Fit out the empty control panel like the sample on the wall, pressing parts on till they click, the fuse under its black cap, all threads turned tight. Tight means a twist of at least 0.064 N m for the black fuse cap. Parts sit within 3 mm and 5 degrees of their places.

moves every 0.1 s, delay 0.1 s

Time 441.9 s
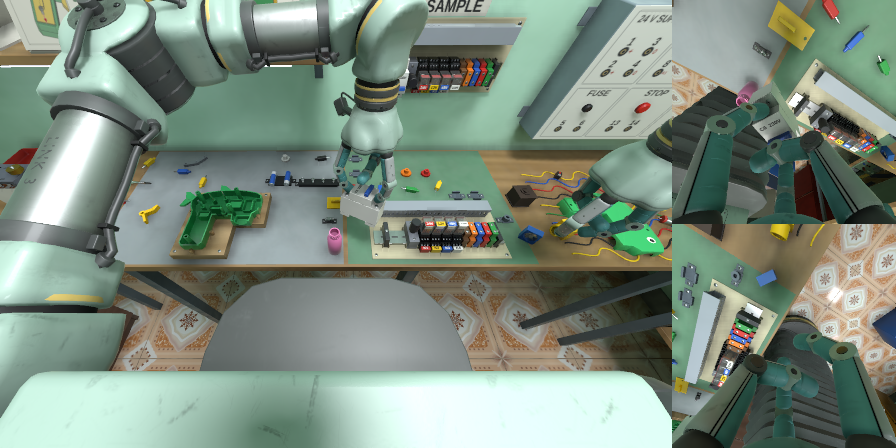C555 R601586309500600500500500400030t500527606i518511646m482510646e644544257 L519585330502599488562508578043t500473606i528488649m472487649e448531326 E500555

L534494493498550493500
L536494493498548493500
L535495493499545492500
L532497494499539493500
L526500495499531494500
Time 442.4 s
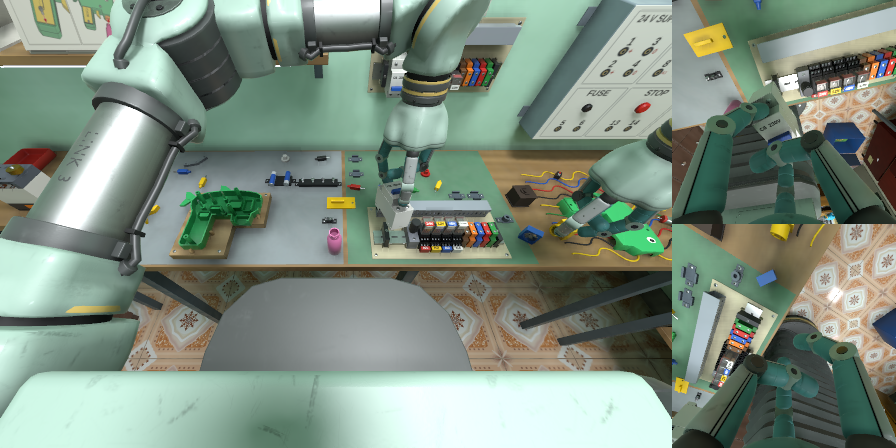C555 R601586309500600500500500400030t500527606i518511646m482510646e644544257 L535583327503599484598500518043t500473606i528488649m472487649e464528323 E500555

L516505497500519496500
L506510497500509498500
L500509498
hold
hold
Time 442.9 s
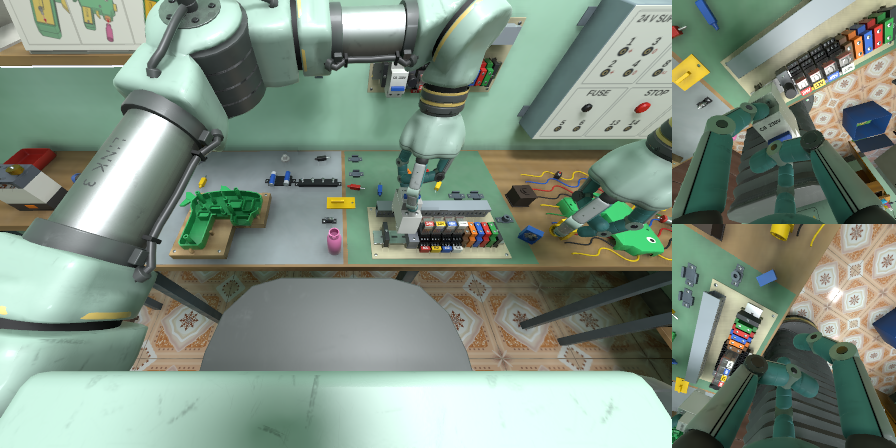C555 R601586309500600500500500400030t500527606i518511646m482510646e644544257 L539587327503598483600497500043t500473606i528488649m472487649e469530323 E500555

hold
L498499498502499499500
L497502498503499499500
L497516499
L498530499
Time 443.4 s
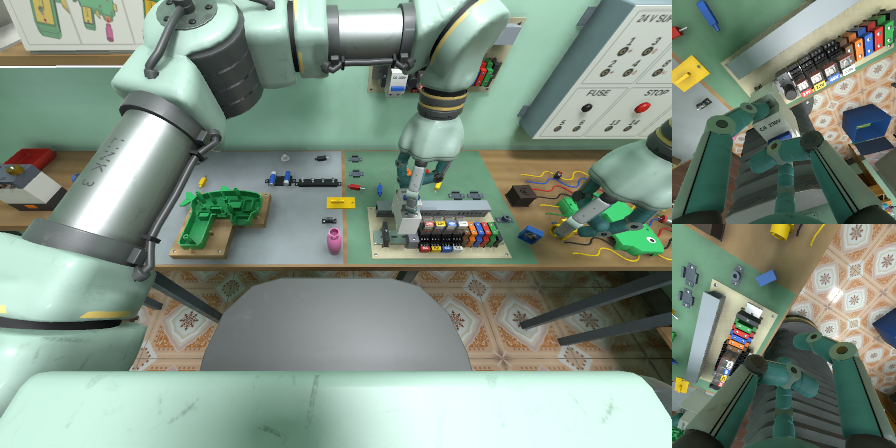C555 R601586309500600500500500400030t500527606i518511646m482510646e644544257 L539588327504599485600496501043t500473606i528488649m472487649e467531324 E500555

L499536499e500529506
L499531499
L499518499
hold
hold
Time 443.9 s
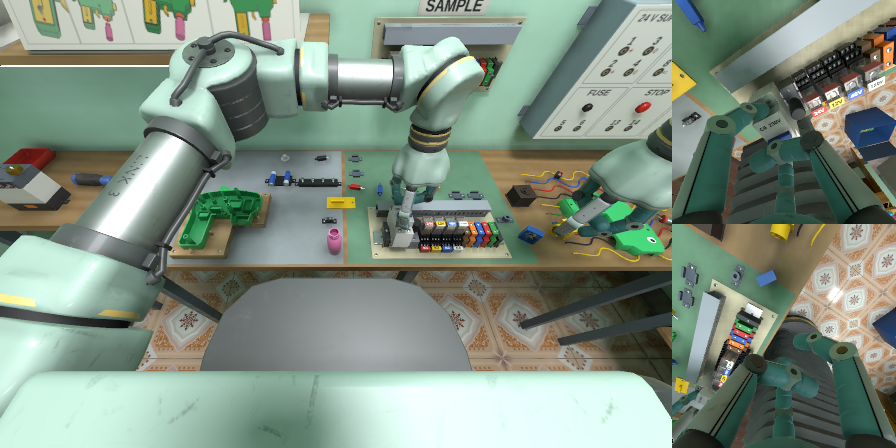C555 R601586309500600500500500400030t500527606i518511646m482510646e644544256 L539600326504599485600496501043t500473606i528488649m472487649e467540325 E500555

hold
hold
L499499499
L499501499
L498503499
L498505499
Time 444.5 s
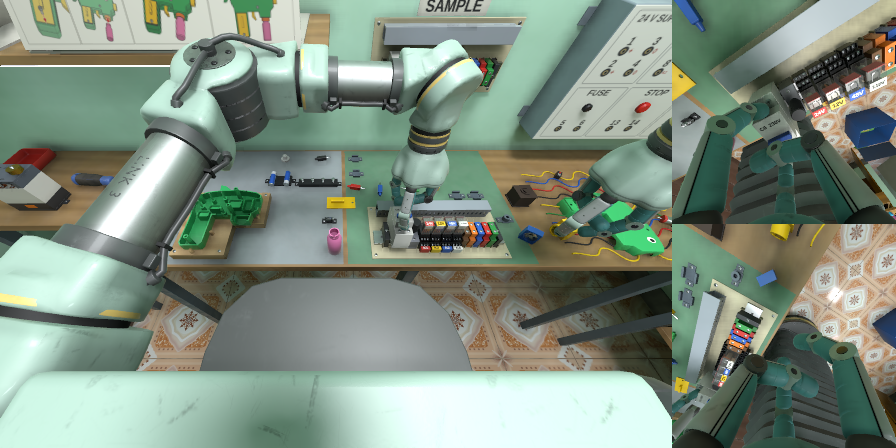C555 R601586309500600500500500400030t500527606i518511646m482510646e644544257 L539601327504599485600496501043t500473606i528488649m472487649e467541325 E500555

L499505499500499500500
L499504499
L499502498
L499500497
L499499495503500500500
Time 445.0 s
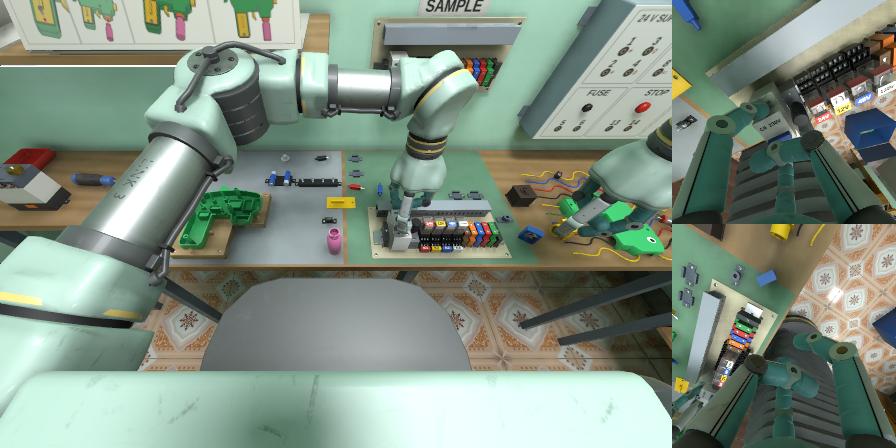C555 R601586309500600500500500400030t500527606i518511646m482510646e644544257 L539604326504599485600497502043t500473606i528488649m472487649e467542326 E500555

L499499493507500500500
L499500493508500500500
L499500494507500500500
L499500496504500500500
hold
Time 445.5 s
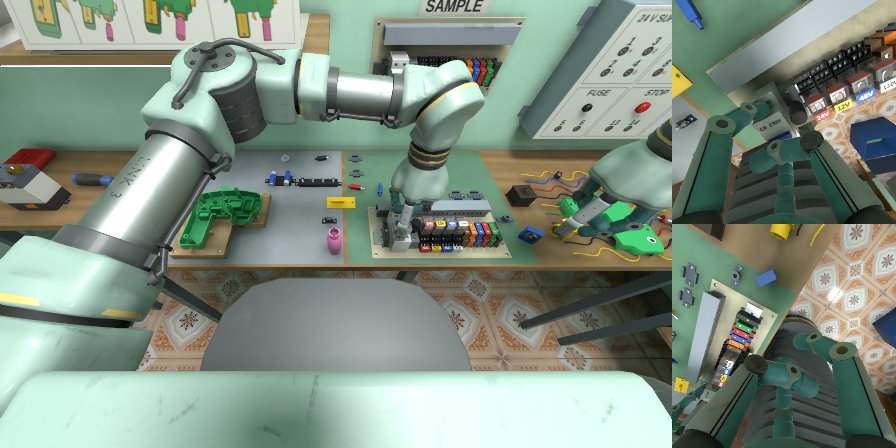C555 R601586309500600500500500400030t500527606i518511646m482510646e644544257 L539604325504600494600496502043t500473606i528488649m472487649e466541326 E500555

hold
hold
hold
hold
L499500499
L499503499
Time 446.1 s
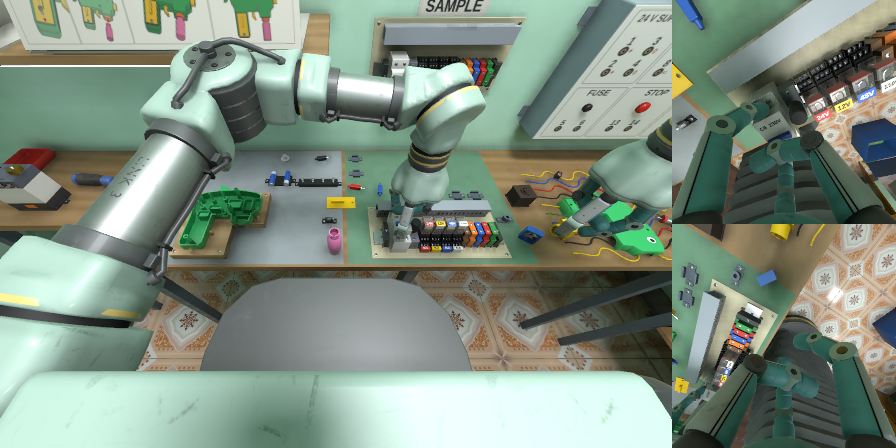C555 R601586309500600500500500400030t500527606i518511646m482510646e644544257 L539605324504600495600496502043t500473606i528488649m472487649e466541326 E500555

L499505499
L499507499
L499509499
L499511498
L499513498
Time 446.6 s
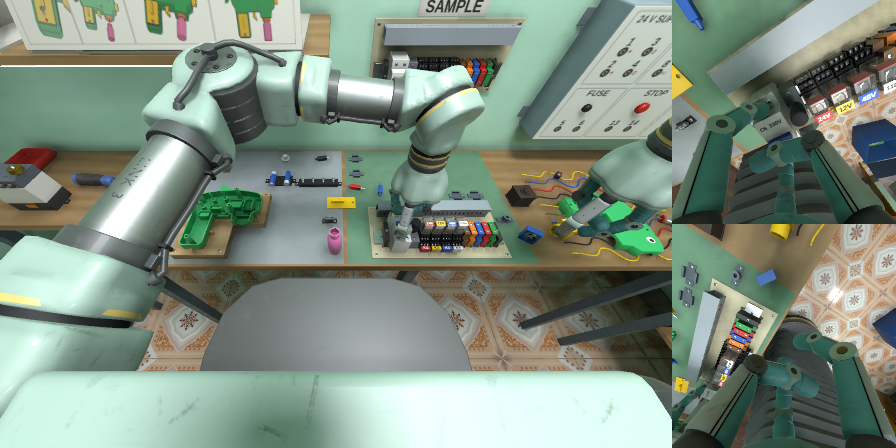C555 R601586309500600500500500400030t500527606i518511646m482510646e645544257 L539605325504600495600496502042t500473606i527489649m472488649e467542326 E500555

L500498499
hold
L500498499
L499499499500500499500i485503496m515503496
hold
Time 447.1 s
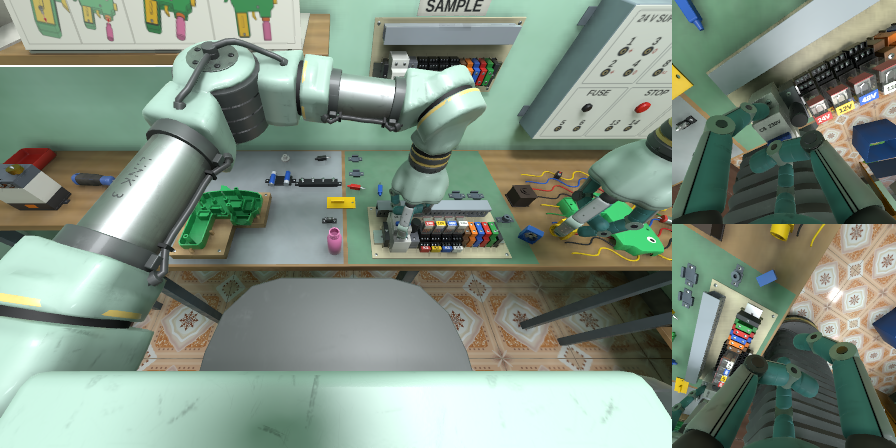C555 R601586309500600500500500400030t500527606i518511646m482510646e644544257 L539605325503600495600497502043t500473606i527488649m471487649e467541326 E500555

hold
L499499498i514492500m488493500
Lm485491500
Li514491500m485491500
Li516490499m492496500
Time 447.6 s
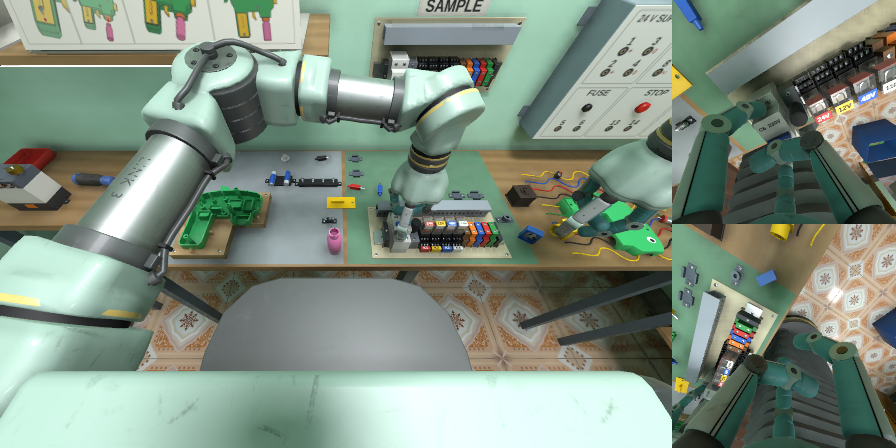C555 R601586309500600500500500400030t500527606i518511646m482510646e644544257 L539605324504600495600496502052t500473606i533485649m465483649e467541326 E500555

Li515491499m501501500
Li511494500m505503500
Li498501501m505502500
Li490504500m503499499
Li488504499m501498498
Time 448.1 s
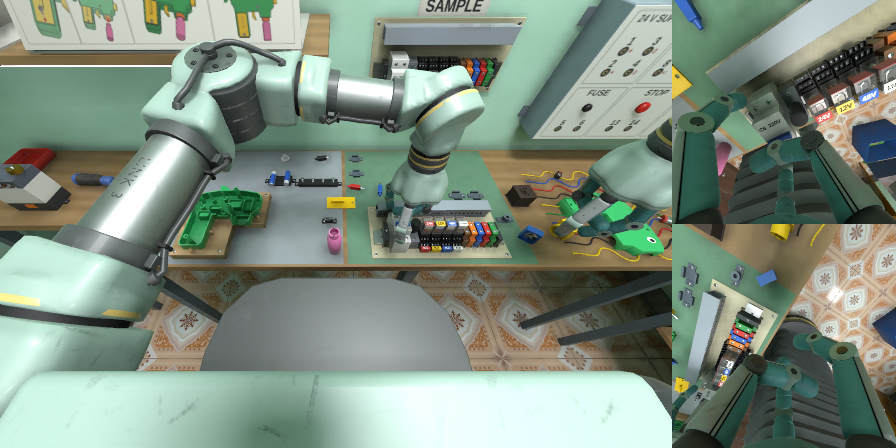C555 R601586309500600500500500400030t500527606i518511646m482510646e644544257 L539605325504600495600496502068t500473606i550475649m461481649e467541326 E500555

Li492502498
Li495501498m500498499
L499499498i491501497m500499499
hold
Li499500500
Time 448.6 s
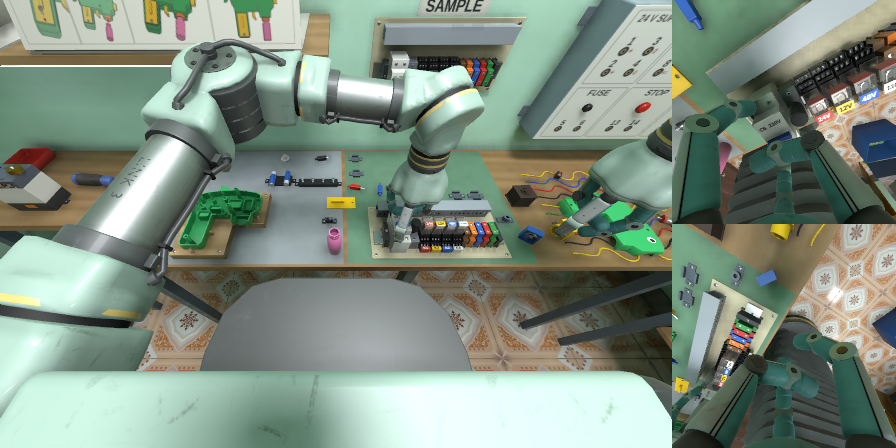C555 R601586309500600500500500400030t500527606i518511646m482510646e644544257 L539605324504600495600496502058t500473606i536479646m463479647e467541326 E500555

Li502500501
L499493499i503500501
L499482499
L489473498500498500500
L470472496500493500500
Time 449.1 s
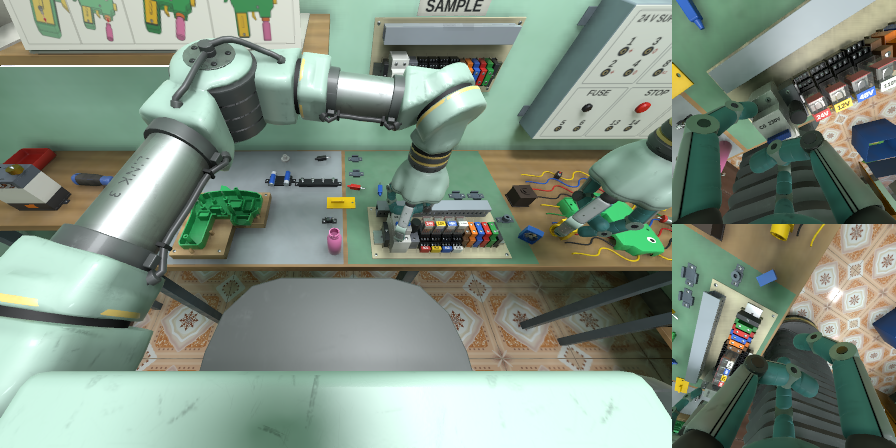C555 R601586309500600500500500400030t500527606i518511646m482510646e644544257 L539603324504600495600496502059t500473606i536479646m463479647e467540325 E500555

L449478494500488501500
L434486493500484501500
L428490492500481501500
L426493491499479502500e431503498
L427494491499477502500
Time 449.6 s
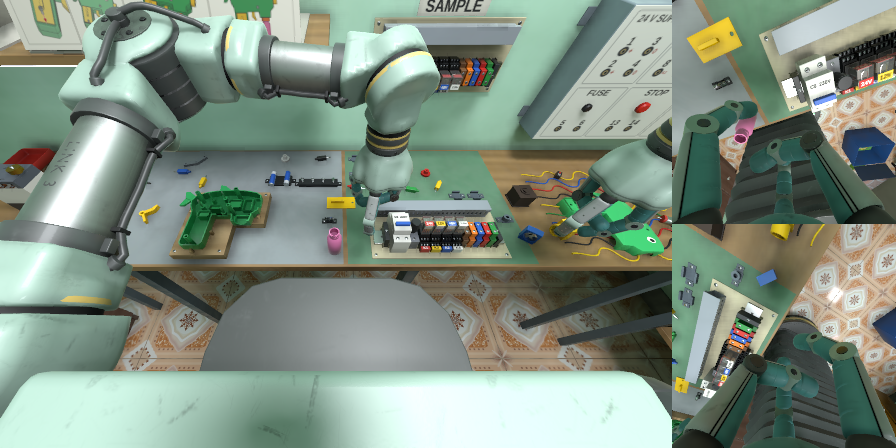C555 R601586309500600500500500400030t500527606i518511646m482510646e645544257 L515594322504600497597497523059t500473606i537479646m463479647e439534326 E500555

L428495491499476502500
L429494492499475502500
L429494492499474502500
L429494492499473502500
L430494492500472502500
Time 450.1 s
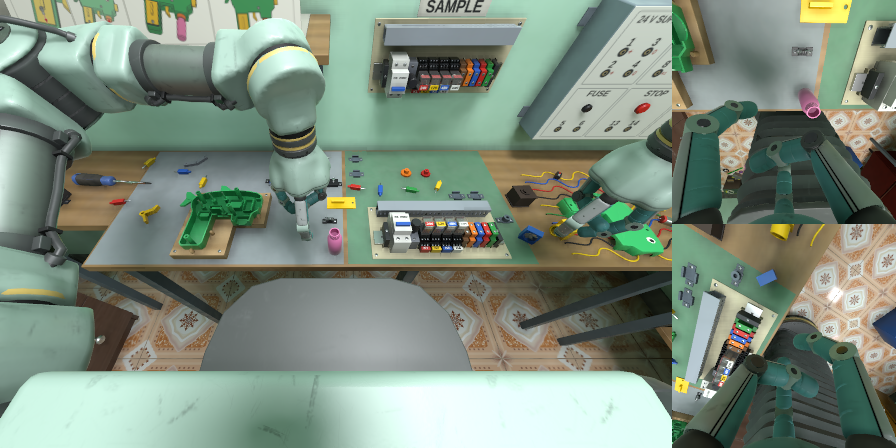C555 R601586309500600500500500400030t500527606i518511646m482510646e645544256 L483592319503600497581499558059t500473606i537479646m463479647e408536317 E500555

L430494492500472503500
L430494492500473502500
L430495491500474502500
L429494491500474502500
L429494491500475502500
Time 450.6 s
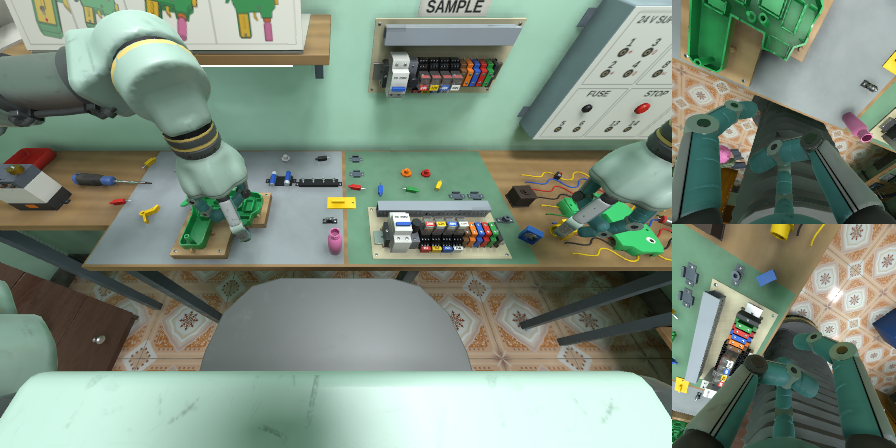C555 R602586309500600500500500400030t500527606i518511646m482510646e645545256 L451590315502600498550501587059t500473606i537479646m463479647e380538297 E500555

L429494491500475502500
L429495491500477502500
L430495491501479502500
L435495491501482501500
L443494492501485501500
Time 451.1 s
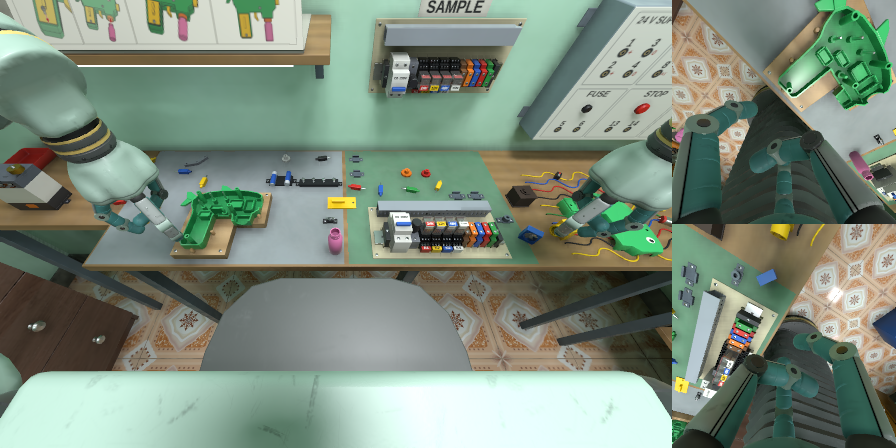C555 R602586309500600500500500400030t500527606i518511646m482510646e645544257 L420588312501600499515501599059t500473606i537479646m463479647e363543269 E500555

L454494494501489501500
L465495496501492501500
L477497497500495501500
hold
L496499499
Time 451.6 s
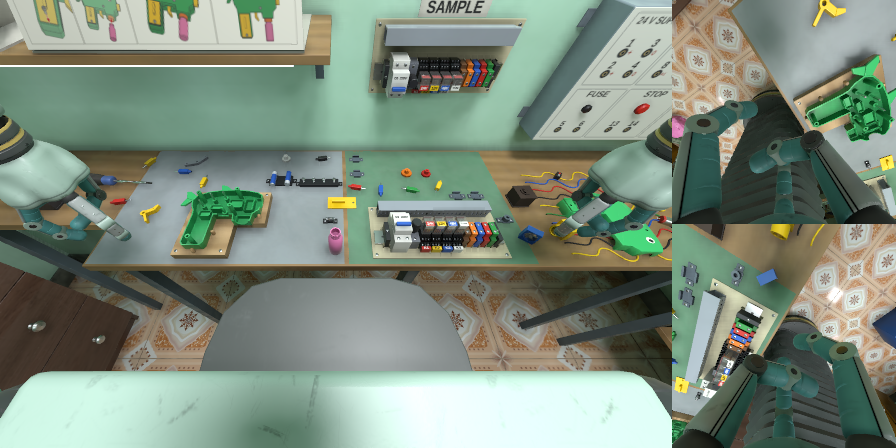C555 R602586309500600500500500400030t500527606i518511646m482510646e645544257 L403587310501600500501500600059t500473606i537479646m463479647e359546257 E500555

hold
hold
hold
hold
L501498499
hold
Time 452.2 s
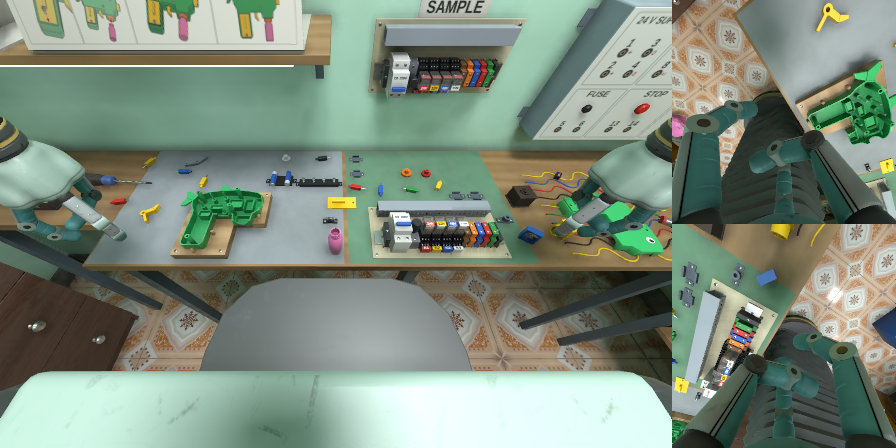C555 R602586309500600500500500400030t500527606i518511646m482510646e645544257 L402587310500600500500500600059t500473606i537479646m463479647e359546257 E500555

L501499499
hold
hold
hold
hold
Rt500476519i510506489m490506489 Lt500527529i493504500m508504500
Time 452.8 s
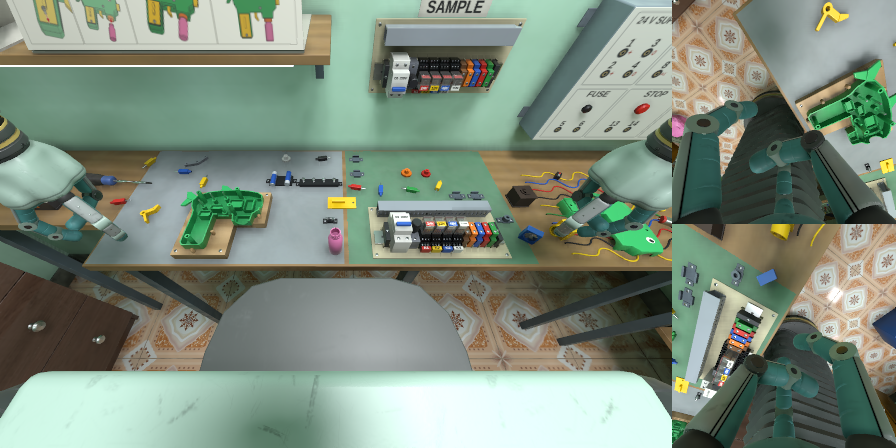C555 R602586309500600500500500400030t500527606i518511646m482510646e645544257 L402587310500600500500500600059t500473606i537479646m463479647e359546257 E500555

Rt500451530i515509494m484509494 Lt500563540i500500501m501500500
Rt500436535i522513502m478513502 Lt500572534i508495500m492495500
Rt500444523i524514507m476514507 Lt500563514i518490500m482490500
Rt500455510i524514505m476514505 Lt500541502i522487500m478487500
Rt500468502i519511501m481511501 Lt500523500
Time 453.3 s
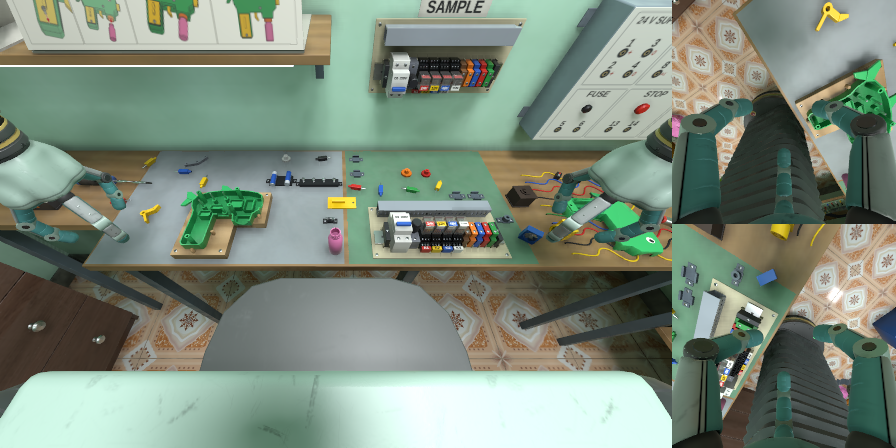C555 R602586309500600500500500400077t500458646i543525646m458524646e645544257 L402587310500600500500500600088t500551647i545474647m455474647e359546257 E500555

Rt500481500
Rm494504500
Rt500497500
hold
hold
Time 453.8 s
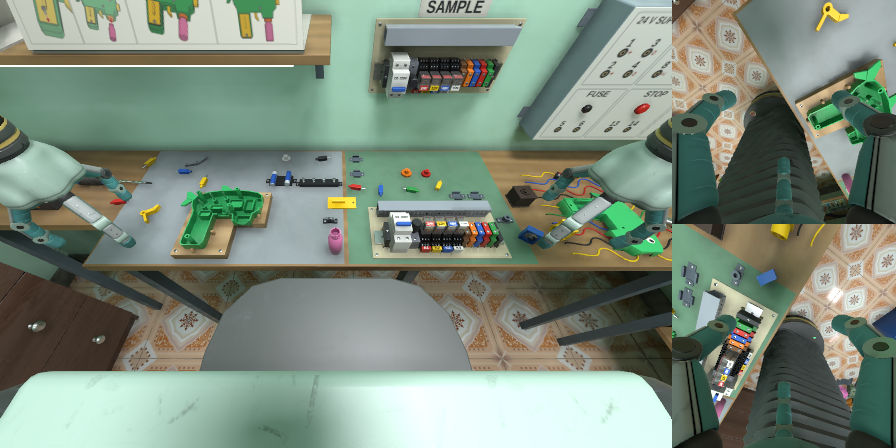C555 R602586309500600500500500400118t500433646i558533646m442534647e645544257 L402587310500600500500500600117t500567647i558466647m442467647e359546257 E500555

hold
hold
hold
hold
R501499499
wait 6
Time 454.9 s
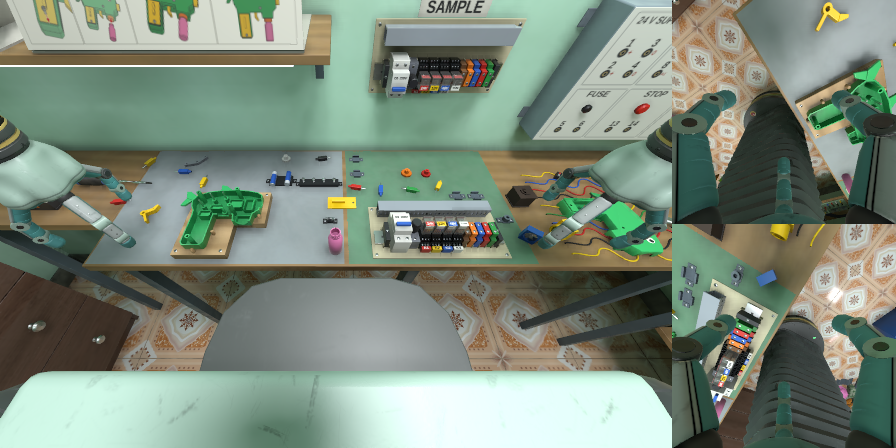C555 R602586309500600500500500400118t500433646i558533646m442534647e645545257 L402587310500600500500500600117t500567647i558466647m442467647e359546257 E500555

hold
hold
hold
hold
hold
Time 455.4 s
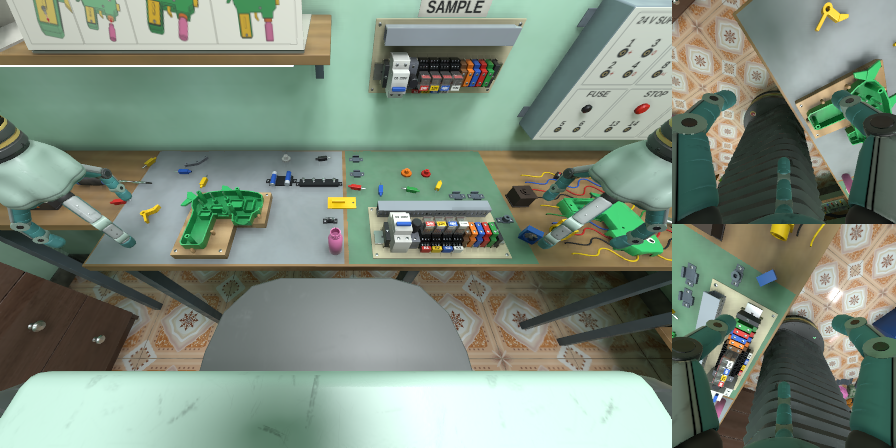C555 R602586309500600500500500400118t500433646i558533646m442534647e645545257 L402587310500600500500500600117t500567647i558466647m442467647e359546257 E500555

done
